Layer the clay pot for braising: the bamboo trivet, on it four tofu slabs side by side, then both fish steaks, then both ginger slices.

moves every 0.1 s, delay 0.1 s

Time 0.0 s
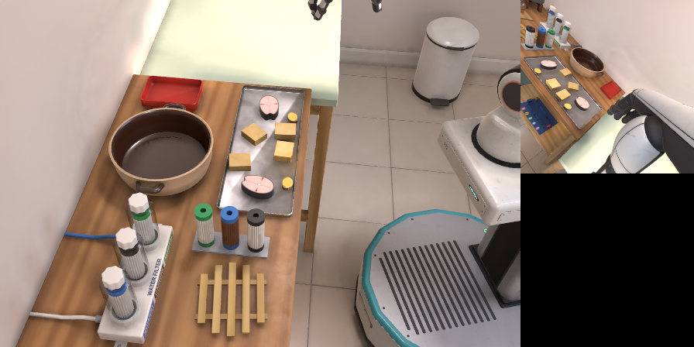C548 R561700576500600499402500480136t521485675i530648677m506649678r482650673l460647646e651611507

hold
B503503500
B510512500
R500500498 B519524500
B527535500
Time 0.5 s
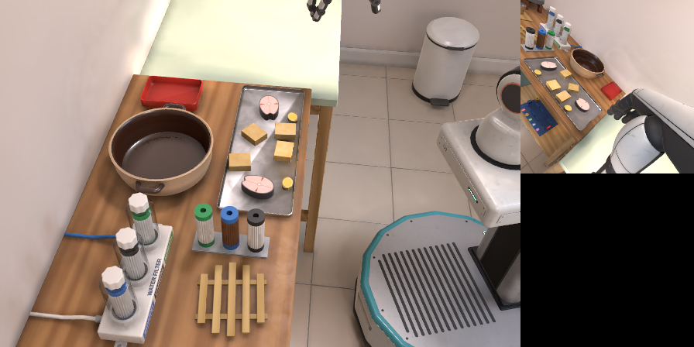C548 R558700570500600498402499480136t521484675i530648677m506649678r482650673l460647646e648611501

B532542500
B535545500
B535545500
R499499499 B531539500
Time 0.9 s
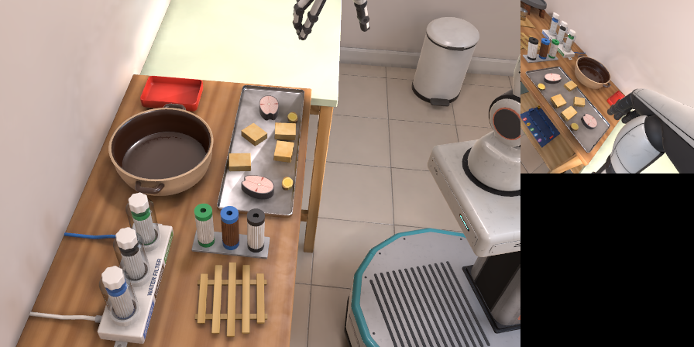C548 R547700547500600499402500480136t521484675i530648677m506649678r482650673l460647646e637611479

B525532500
B518523499
B509511499
hold
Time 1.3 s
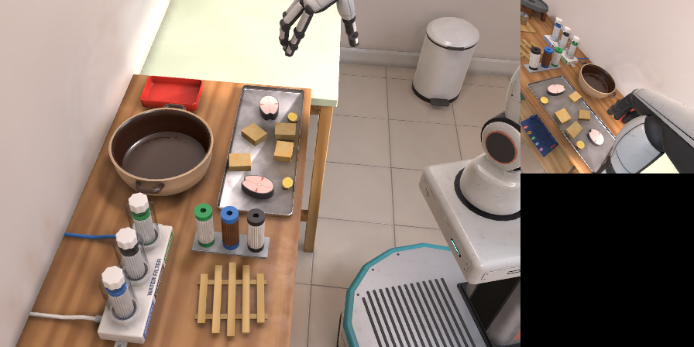C548 R541700535500600500402500480136t521484675i530648677m506649678r482650673l460647646e631611467

hold
R501500501
hold
hold
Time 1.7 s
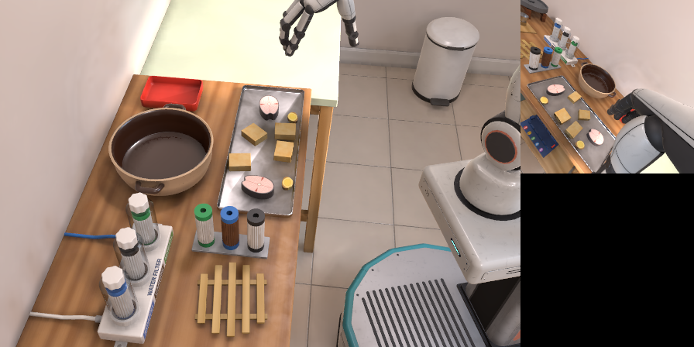C548 R541700536500600499402500480136t521484675i530648677m506649678r482650673l460647646e631611467

R500500499
R500505499e500506500
R501514499e500514500
R501521500e500520500
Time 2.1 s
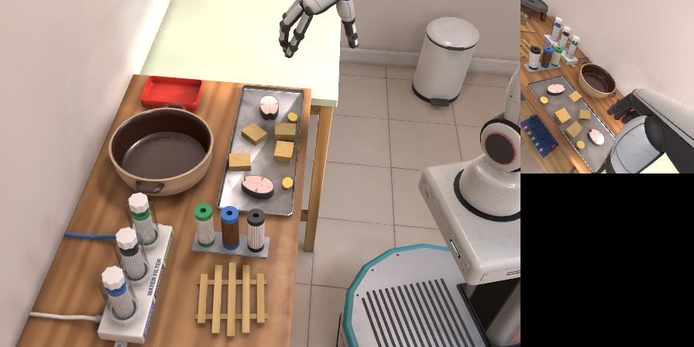C548 R541703536500600499402500480136t521484675i530648677m506649678r482650673l460647646e631614467

R500525500e499522501
R500524499e499521501
R500521499e500520500
R500518500e500519500
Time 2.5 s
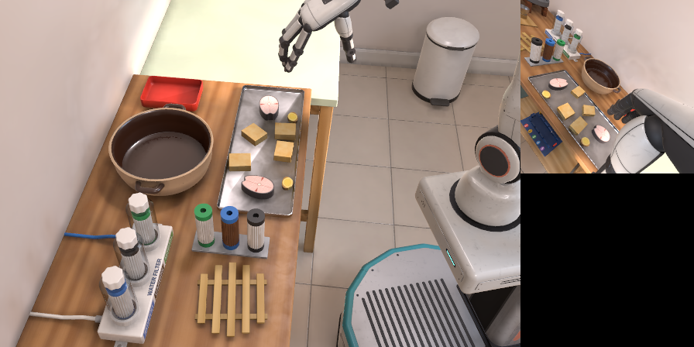C548 R541714536500600499402500480136t521484675i530648677m506649678r482650673l460647646e631623468

R501518500e500520500
R501515499e501520499
R500507499e501515498
hold
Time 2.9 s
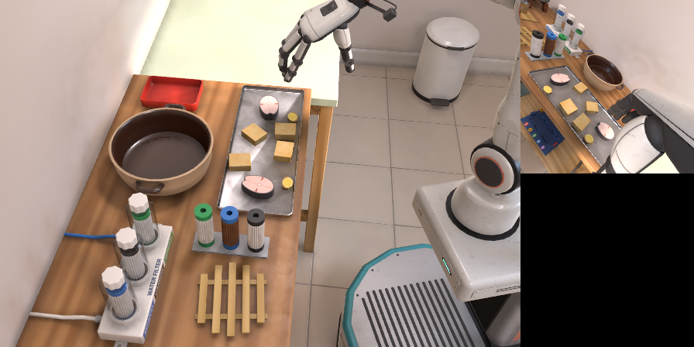C548 R541720536500600499402500480136t521484675i530648677m506649678r482650673l460647646e631631467

hold
hold
hold
hold
Ri499500500m500495500
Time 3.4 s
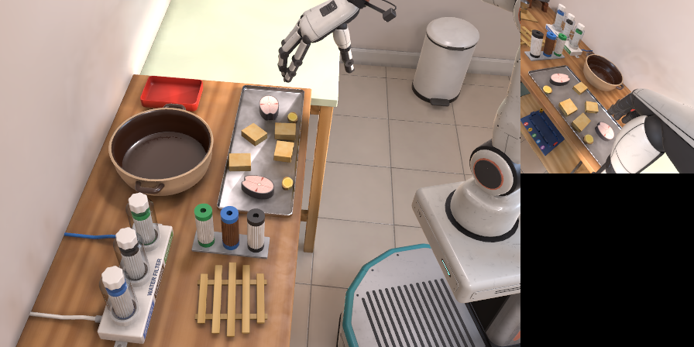C548 R541720536500600499402500480136t521484675i530648677m506649678r482650673l460647646e631631467

Ri496500500m500466495r500478502l501493503
Ri494500500m501428470r500439488l503462509
Ri493500499m502429443r503414448l509419487
Rm503457441r503437427l509419448
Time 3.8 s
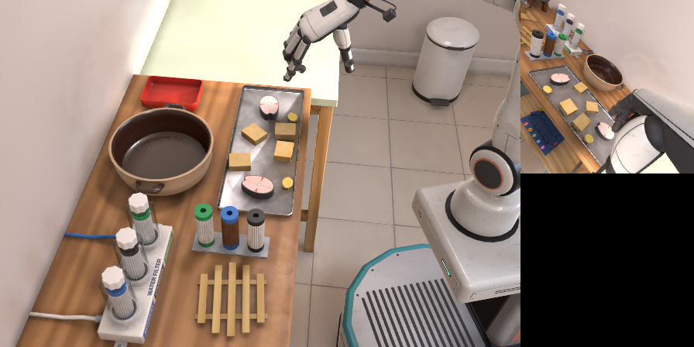C548 R541720536500600499402500480106t521484675i524647677m507577645r483581655l464599653e631631467

Rm502485466l505455435
Rm501496488r501497478l501492460
Rm500498493l501503484
R500500499t500501500i499500500r501501493l501502493
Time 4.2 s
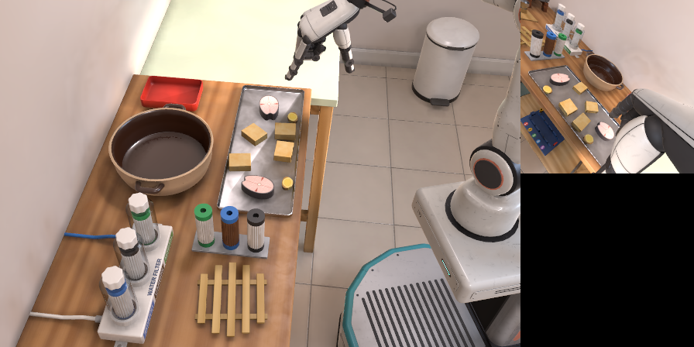C548 R541720536500600499402500480097t521484675i521643678m509562609r486556600l469555589e631631467

R497500490t500507501i500494500
R494500479t500512501i500490500
R490499469500501500500t500515501i501489500m500500499
R487499462t500513500i500490499
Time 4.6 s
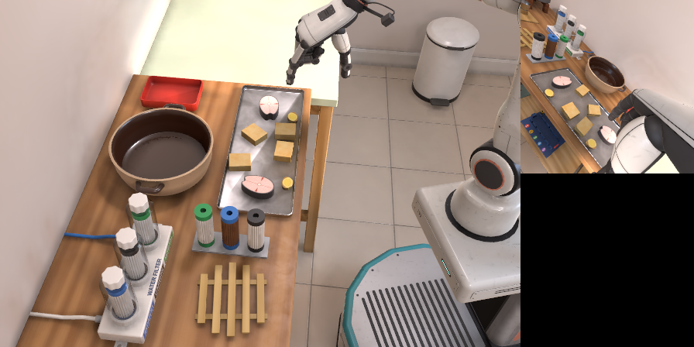C548 R538720529500600499402500481079t522497677i521632678m508562606r486557594l470556584e633631463

R485500458500501501500t500512500i500489500
R485500457500502501500t500513500i500488500
R486499457t500512500i500487499
R486499457500501501500t500511500i500488494
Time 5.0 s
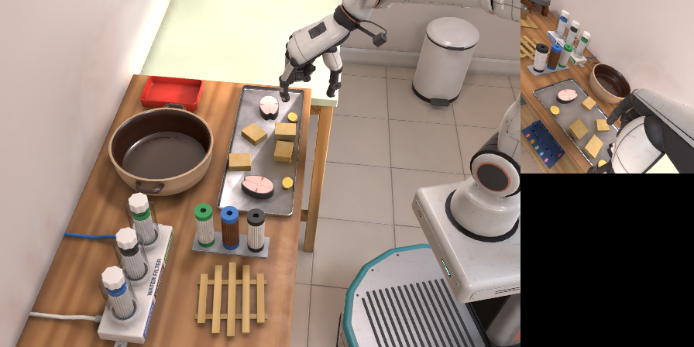C548 R532720510500600499401500483055t522513677i522617678m508562605r486557594l470556584e640630456

R485500457500501501500t500509496i500488485
R485500457500502501500t500509490i502488481
R485500457t501510483i502490486
R485499457499501501500t500506487i502490494
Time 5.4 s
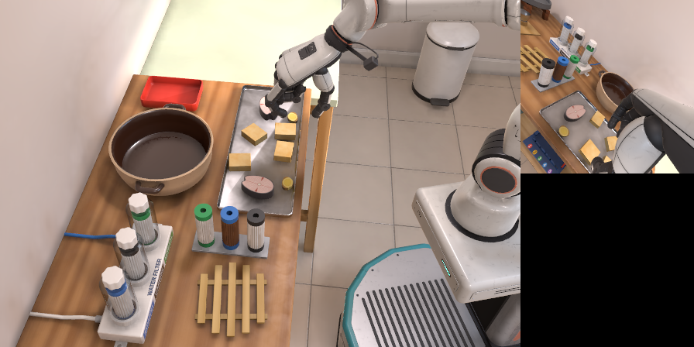C548 R525721491500600500401500485032t522527666i523599658m508562605r486557594l470556584e645631454

R485500457499501501500t500504490i501491499
R485500457499502501500t501507494i501495500
R485499458t502511496i501496500
R485499458500501501500t502510498
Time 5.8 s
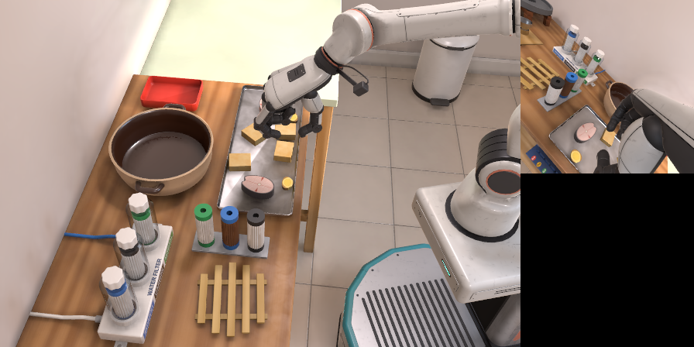C548 R518721472500600500401500488019t523536655i525592657m509562605r486557594l470556584e647631455

R485500458500502501500t501507499
R485500458t500502500
R485499457499501501500t500501500
R485500457499502501500t500497500i500499499
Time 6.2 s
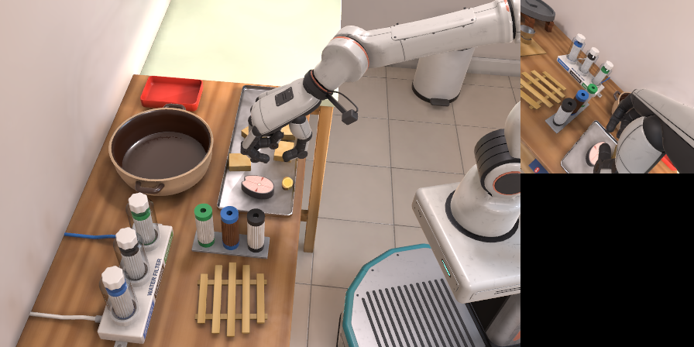C548 R512721454500600501400500490012t524542655i525590657m509562605r486557594l470556584e644631458

R486500457t500501499i500496498m500500499r500500499l500500499
R485500457499501501500t500501500i499499500m500500501r499500500l500500501
R485500458499502501500t500504499i500497499m500500499r500500499l500500499
R486500457t500502501i500501501m500501501r500500501l501500501
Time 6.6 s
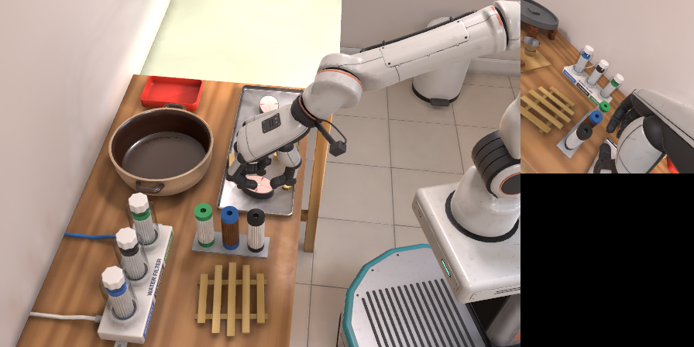C548 R505721435500600501400500493010t524543654i525589656m509561605r486557593l469556584e636630458

R486501458499501501500
R485502458499501501500
R486505459499502501500
R487509460
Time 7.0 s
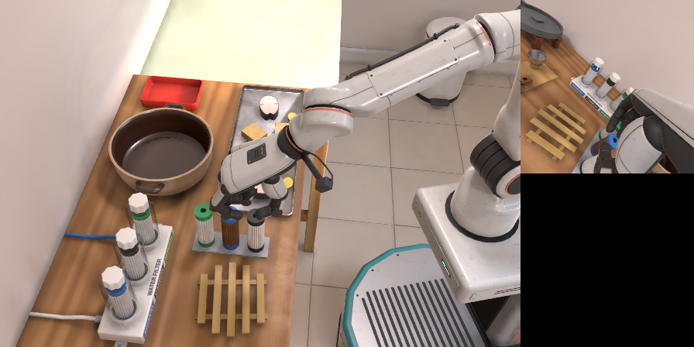C548 R498723416500600501400500496010t524544655i525590657m509562605r486557594l470556585e626631454

R487515461499501501500
R487520463
R490527470499501501500
R492534476
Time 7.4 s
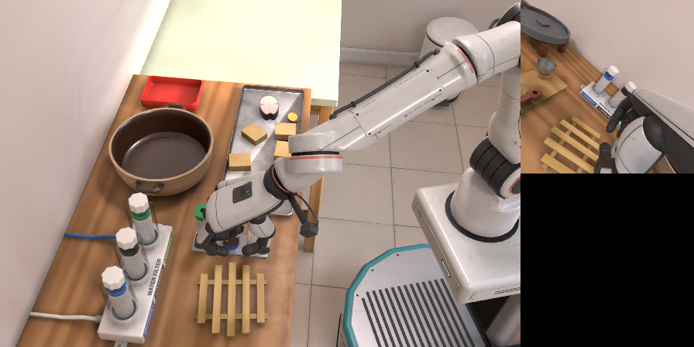C548 R493732399500600501400500497010t524544655i525590657m509562605r486557594l470556585e615634447

R495537486499501501500
R498538494
R501533500
R501526502
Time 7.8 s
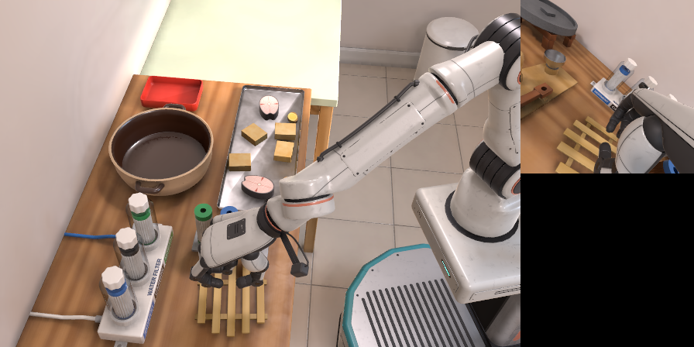C548 R491748395499600501400499498010t524544655i525590657m509562605r486557594l470556585e607637443

R501513502
R501504502
hold
hold
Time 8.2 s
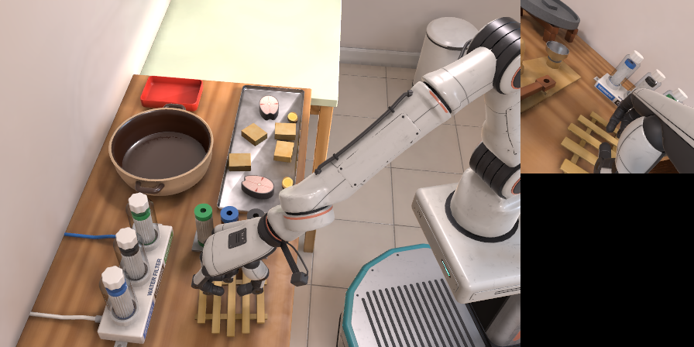C548 R491752395499600500400499498010t524544655i525590657m509562605r486557594l470556585e606638442

hold
hold
R501499502
R502498503
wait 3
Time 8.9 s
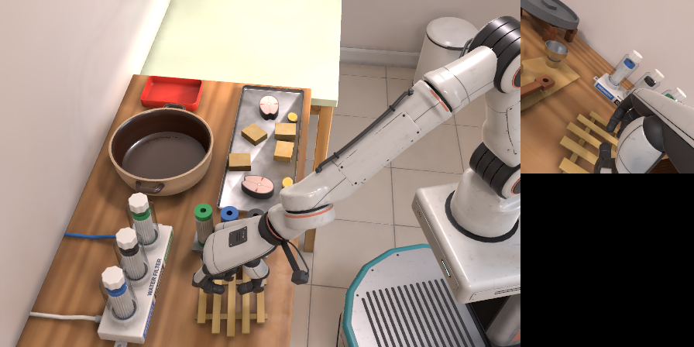C548 R491751396499600500400499498010t524544655i525590657m509562605r486557594l470556585e606638442

R501500500
R502502500
R502503500
R502504501
R502504501
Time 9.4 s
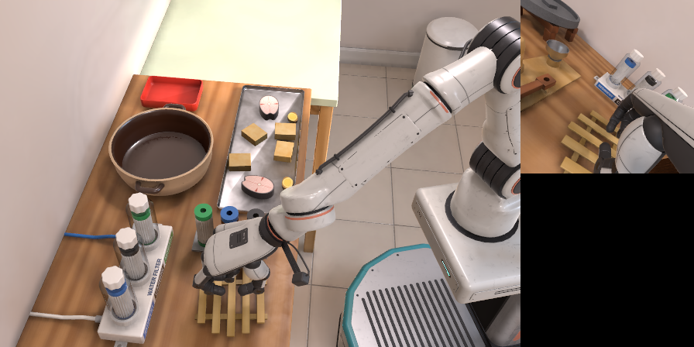C548 R492753395499600500400499498010t524544655i525590657m509562605r486557594l470556585e606638442

R502504501
R502504500
R502504500
R501504501
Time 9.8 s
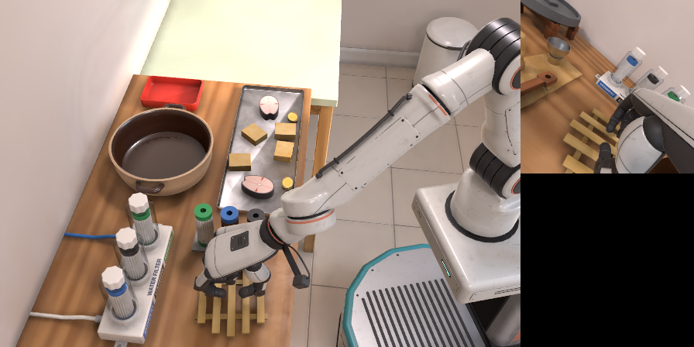C548 R492755395499600500400499498010t524544655i525590657m509562605r486557594l470556585e605638442

R501504501
R501504501
R501504501
R500505501
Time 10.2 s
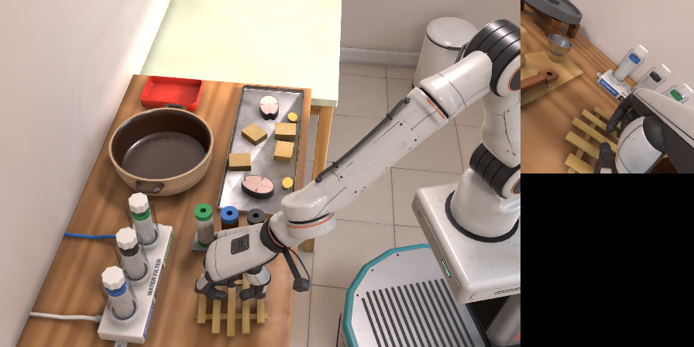C548 R492757395499600500400499498010t524544655i525590657m509562605r486557594l470556585e604639441

R500505501
R501504501
R501504501
R501504501
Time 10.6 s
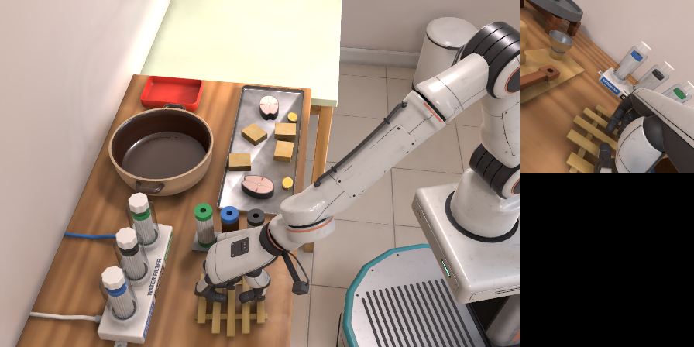C548 R492760395499600500400499498010t524544655i525590657m509562605r486557594l470556585e603639441

R501499501
Rt500499500
hold
hold
hold
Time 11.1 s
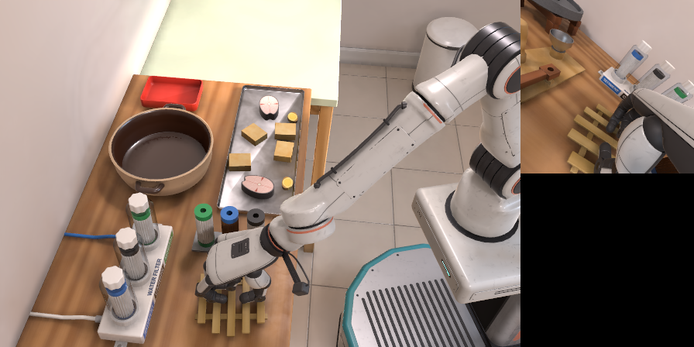C548 R492760395499600500400499498011t524544654i525590657m509562605r486557594l470556585e603639441

hold
R501502501
R501505501t500502500i500497499
R501505501500500499500t500505500i500495500
hold
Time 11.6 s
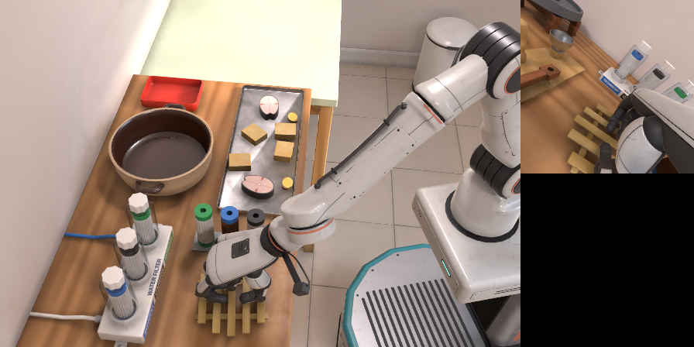C548 R492760395499600500400499498008t524545654i525587656m509562605r486557594l470556585e603639440

Ri500496501
Ri500500499
Rt500501501
Rt500502501
hold
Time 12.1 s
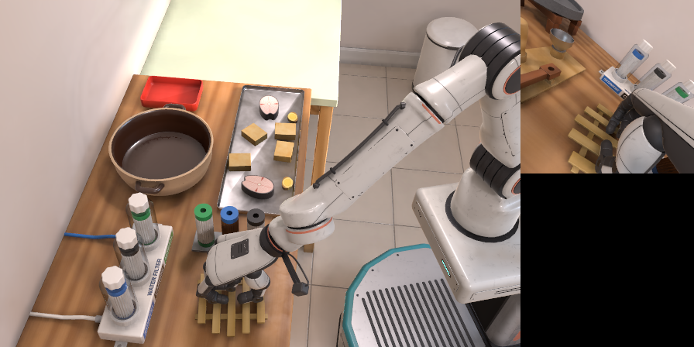C548 R493761395500600500400500498004t524549653i525587656m509562605r486557594l470556585e603640440

Rt501502501
hold
Rt500502501
Ri500500501
Rt500501502
Rt500501502
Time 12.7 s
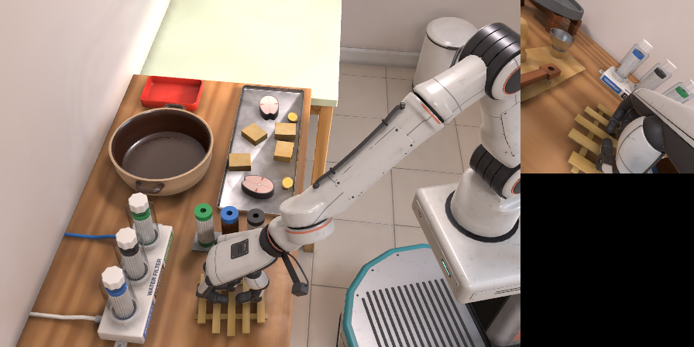C548 R492761395499600500400499498000t524553653i525586656m509562605r486557594l470556585e603640440

Rt500502501
Rt500502501
Rt500497501
Rt500499500i500498499m500500499r500500499l500500499
Rt500501499i500496498m500500496r500500496l500500497
Rt501504499i501495498m500500495l501500496
Rm500500495r500500496l501501496
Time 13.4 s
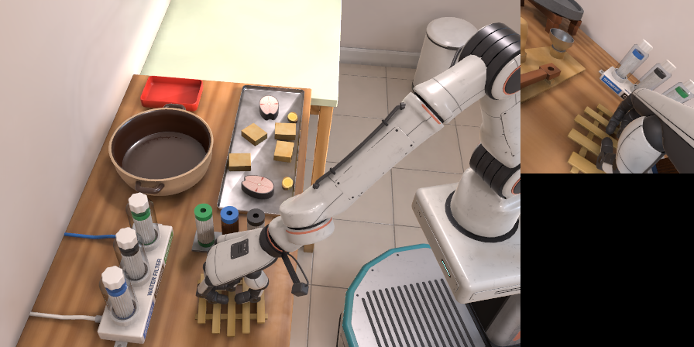C548 R492761395499600500400499498000t524554653i525586656m509562602r486557591l470556582e603640440

Rm500500496r500500496l501501496
Rm500500496r500500496
Rm500500496r500501496l500501497
Rm500500496r500501496l500501497
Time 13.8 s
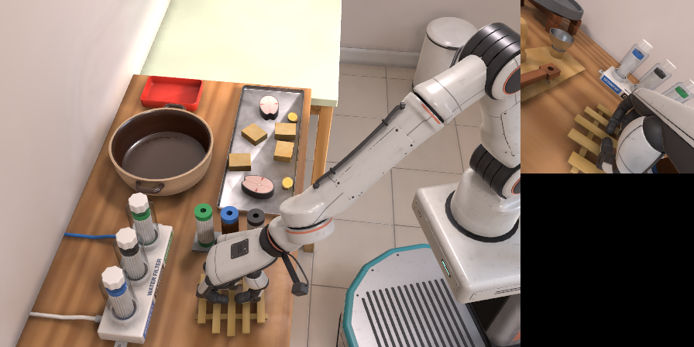C548 R492761395499600500400499498000t525554653i526586656m509562596r486557586l470557578e603640440

R501501501m500500496r499501496l500501497
R501488501500502500500m500500496r499501496l500501497
R501472501500504500500m500501496l500501497
R501455501500505501500i500494498r500502498
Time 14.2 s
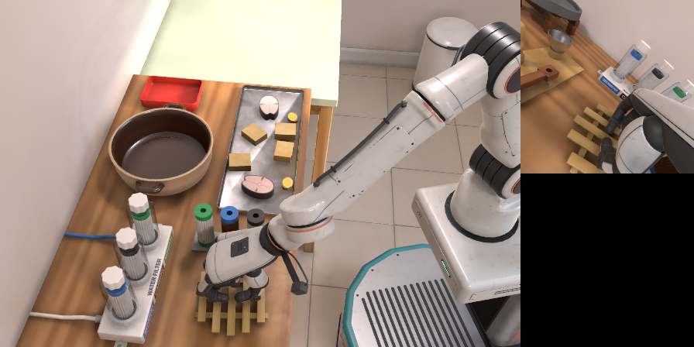C548 R492755395499600500400499502000t525554654i526585656m509563591r486558582l469559574e605638441

R501448503500506500500
R498445506500506500500t500505498m500501499r500502498
R496445510501507499500
R493450517501507499500
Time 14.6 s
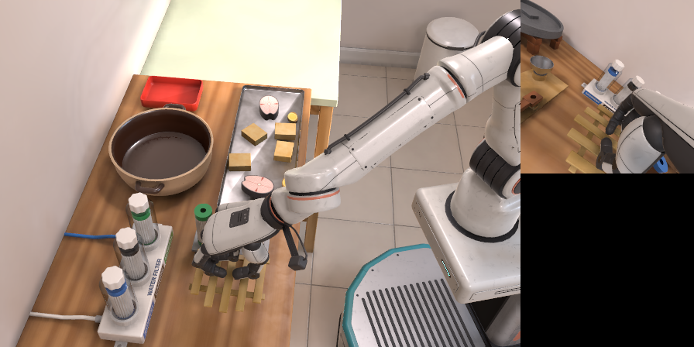C548 R491733398499600500401499511000t525553655i525585657m509564589r486560580l469559572e612635445

R488452525500508500500
R484460534500508500500
R481469540500508499500
R479480545501508499500
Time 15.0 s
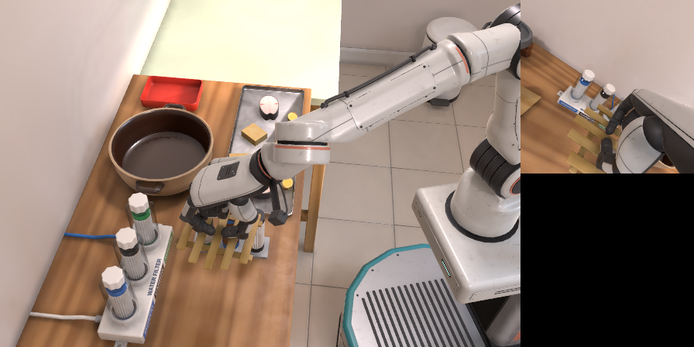C548 R485715411499600500403500523000t525553655i525585657m509564589r486560580l469559572e613635448

R476487549501509500500
R476493549501509501500
R477497549501508501500
R477499549501508501500
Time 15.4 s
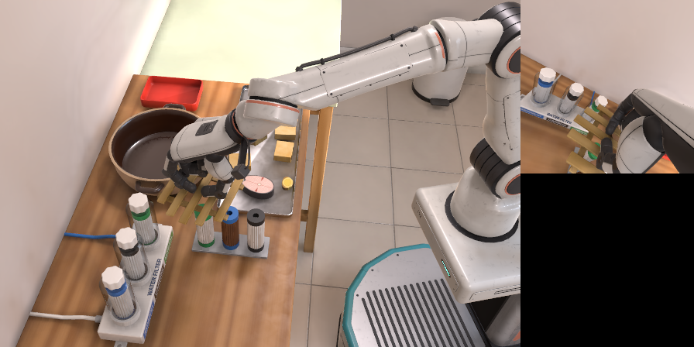C548 R474712432500600500406500535000t525553655i525585657m509564589r486560580l469559572e607636450

R476499550501509501500
R476499549501509501500
R476499549501508501500
R477500549501508501500
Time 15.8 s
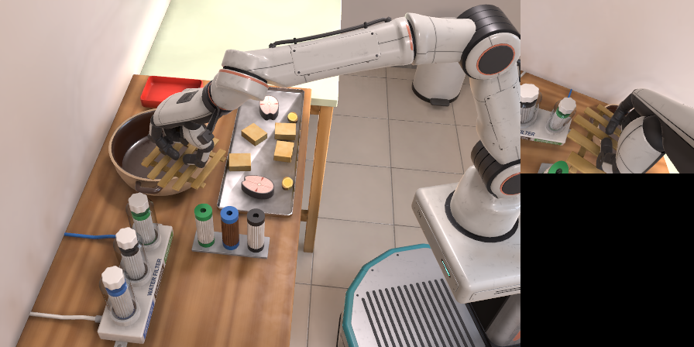C548 R463712454500600500412500547000t525553655i525585657m509564589r486560580l469559572e598640454

R477501548501508501500
R477503548501508501500
R477507548501508501500
R477514546501507501500
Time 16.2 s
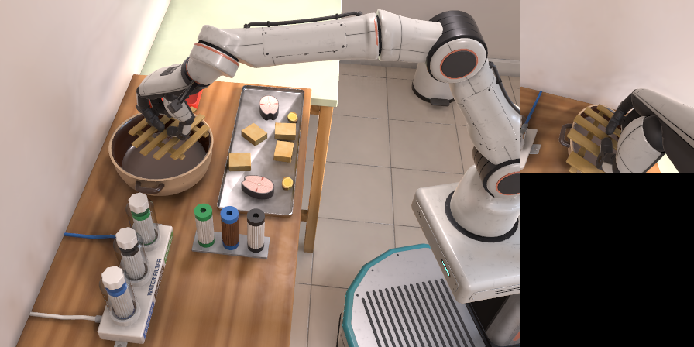C548 R452714475500600500418500557000t525553655i525585657m509564589r486560580l469559572e586647459

R479522543501507501500
R484532533501506501500
R489539521501505501500
R495538509
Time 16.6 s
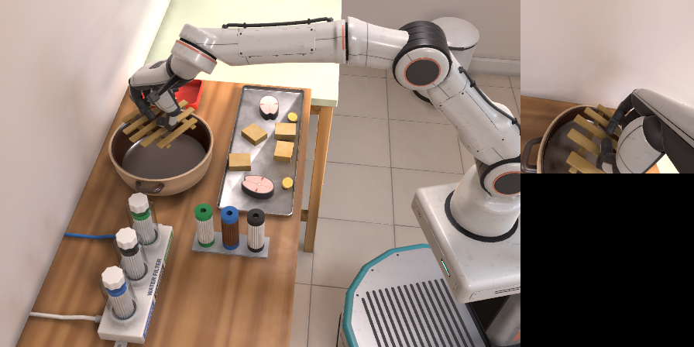C548 R445727490501600500424500564000t525553655i525585657m509564589r486560580l469559572e576655464

R499530502
R501515499
R502504498500500501500
hold
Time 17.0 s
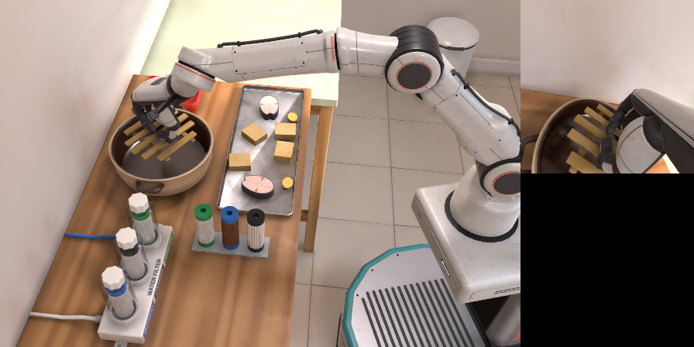C548 R444735491500600501424499565000t525553655i525585657m509564589r486560580l469559572e575656464

hold
hold
Rt500506497r499501499
R501499499
R501500498
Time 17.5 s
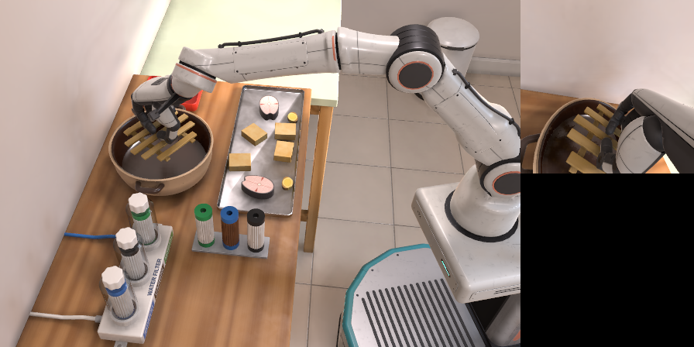C548 R444735491499600501424499565000t524553654i525585657m509564589r486561579l469559572e576656464

hold
hold
R501498500
hold
R501505500
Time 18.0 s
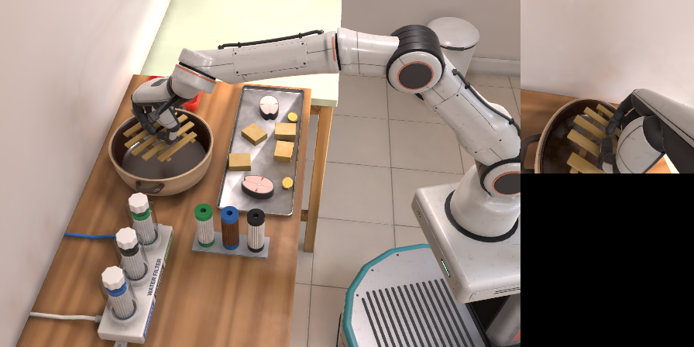C548 R444736490499600501424499565000t524553654i525585657m509564589r485561579l469559572e576656464

R501518501
R500530501
R500537501
R501536500
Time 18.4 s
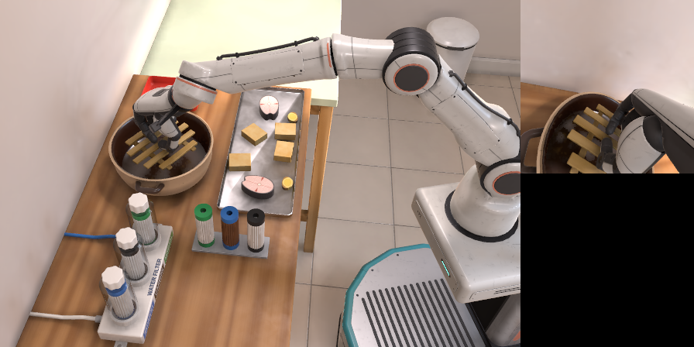C548 R444747491500600501424500565000t524553654i525585657m509564589r485561579l469559572e573659464

R501529500500500501500
R501517500
R501506500
hold
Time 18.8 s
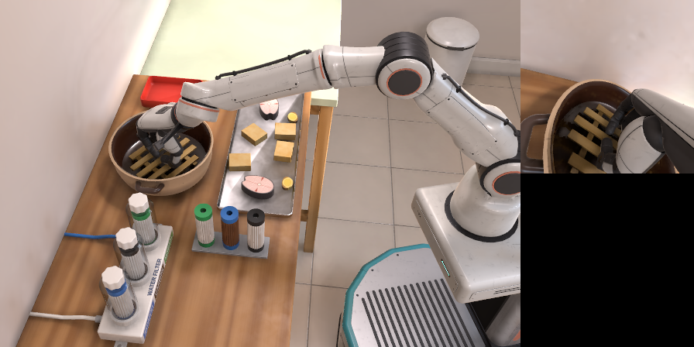C548 R444757491499600501424499565000t524553654i525585657m509564589r485561579l469559572e572660464

hold
R501499500
hold
R501500500
R501502500
R501504500
R501505500
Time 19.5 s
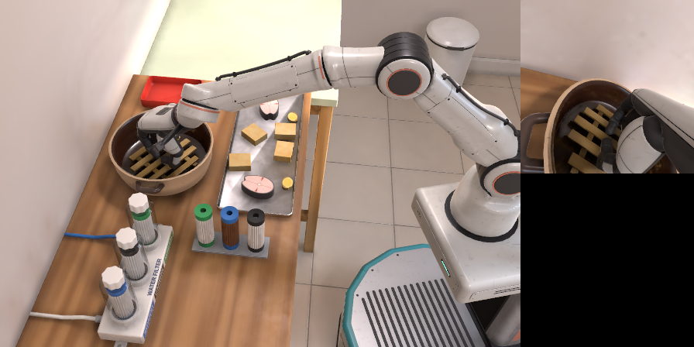C548 R444758491499600501424499565000t524553654i525585657m509564589r485561579l469559572e571661464

R501504500
R501504500
R501499500
hold
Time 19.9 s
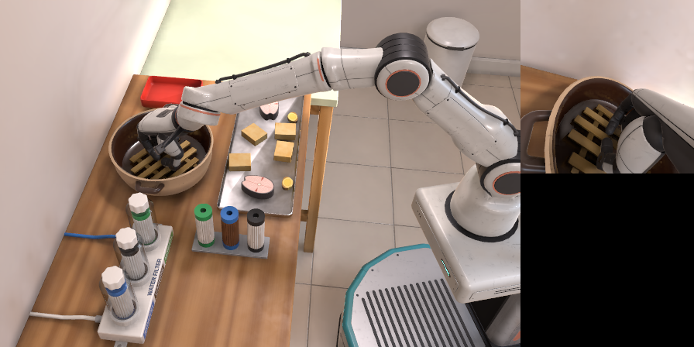C548 R444759491499600501424499565000t524553654i525585657m509564589r485561579l469559572e571661464

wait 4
Rt500503499i500497499
Rt500501500i500499500
Rt500499500i500501500
Rt500498500i500502500
hold
Rt500498500
hold
Rt500498500
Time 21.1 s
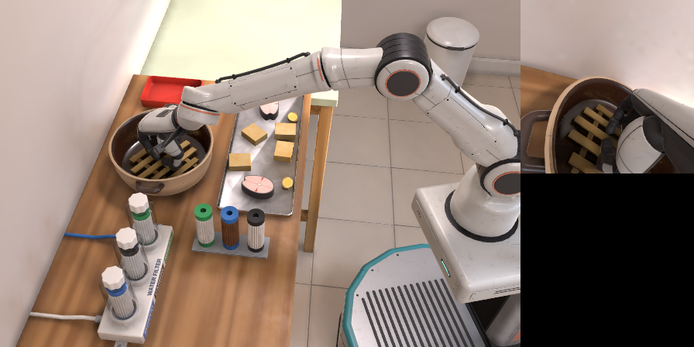C548 R444759491499600501424499565002t524552654i525586657m509564589r485561579l469559572e571661464

hold
Rt500498501i499501500r501500500l499500500
hold
R501493500
R501480500
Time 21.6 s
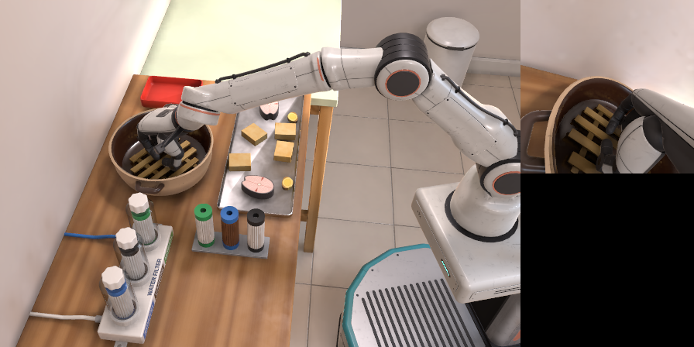C548 R444758491499600501424499565004t524550654i525587657m509564589r486561579l468559572e571661464

R501465500t500498500m500499503r499499502l501500502
R501455500i500499500m500498509r499499505l501500504
R501452500i500498500m500497511r499498505l501498505
R501456500m500499510r500498509l502497508
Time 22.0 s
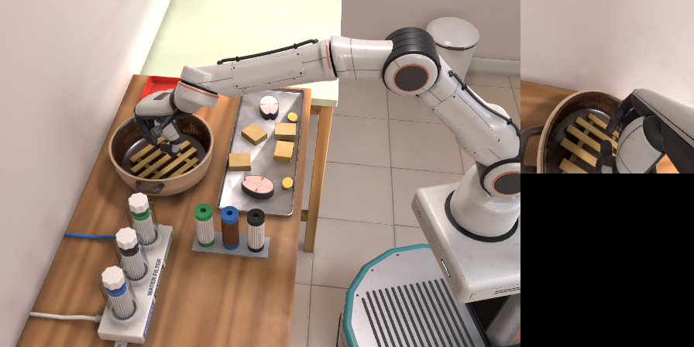C548 R444740491499600501424499565004t524549654i525587657m509562597r486559584l468558576e575657464

R501469500m500500507l501498506
R501485500m500500503r500501505l500501504
Rm500501503r500500503l500500503
hold
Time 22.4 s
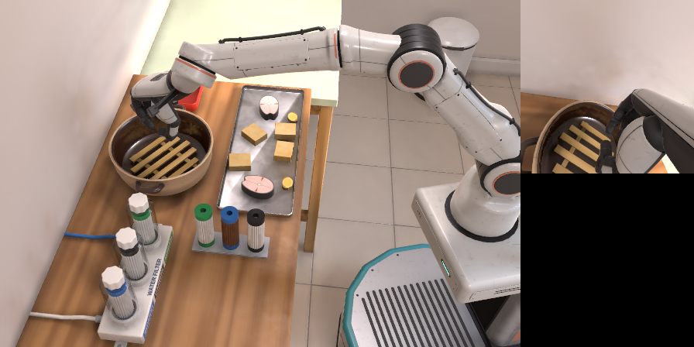C548 R444732491499600501424499565004t524549654i525586657m509561604r486558591l469557583e576656464

Rr500499502l501499501
Rt501498502i500501502m500500501
Rt501491509i498513512
Rt500473521i496535521
Rt498450520i496549517
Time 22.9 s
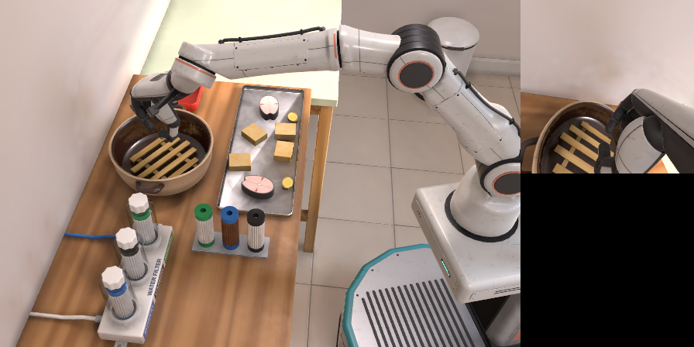C548 R444733491499600501424499565024t525537666i522603672m509562606r486557593l469556584e576656464

Rt498452511i499540506l501500501
Rt498468500i501520498
Rt499485497i501510497
Rt499494498
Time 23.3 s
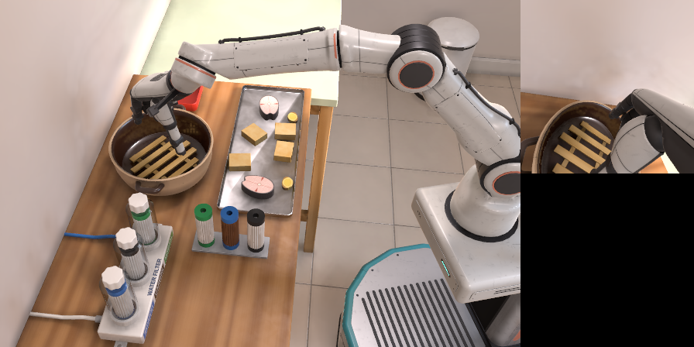C548 R444733491499600501424499565093t522487676i521640679m509562606r486557594l470556585e576656464

hold
hold
hold
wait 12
R510499504t500509502i500497501
